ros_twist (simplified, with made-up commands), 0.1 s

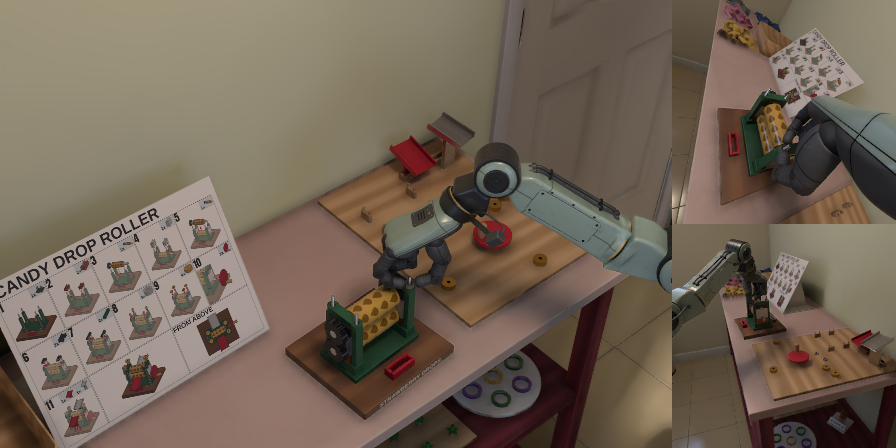R 543 321 144, 2 3 -100, 70 71 3, 7, tips 22 37 128, 24 73 131, 8 54 76, -13 51 67. Base. Camera -197 1321 1358, 51 -56 -66, -74 -67 0

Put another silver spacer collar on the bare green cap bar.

twist: {linear: {x: 0.000, y: 0.000, z: 0.000}, angular: {x: 0.00, y: 0.00, z: 0.00}}
gripper: {position: 0.013}
thumb: {thumb_x: 0.000, thumb_y: 0.000, thumb_z: 0.000}
index: {index_x: 0.000, index_y: 0.000, index_z: 0.000}
middle: {middle_x: 0.000, middle_y: 0.010, middle_z: 0.012}
ring: {ring_x: 0.000, ring_y: 0.000, ring_z: 0.000}
cmd_vel: {linear: {x: 0.000, y: 0.000}, angular: {z: 0.00}}
